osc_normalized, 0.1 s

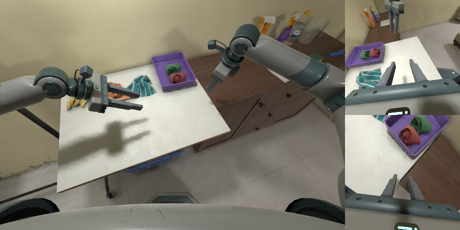R 631 -183 942, 25 13 -96, 80 -59 13, 39. L 497 135 990, 23 -77 -60, -96 -27 -3, 50. Base. Head 0 56. Camera 126 1 1447, 56 0 -83, 0 -100 0

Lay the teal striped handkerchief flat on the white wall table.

[-0.003, 0.004, 0.000, -0.008, 0.000, 0.007, 0.39, -0.006, 0.006, 0.002, 0.000, 0.000, 0.000, 0.21, 0.000, 0.000, 0.000, 0.000, 0.000]
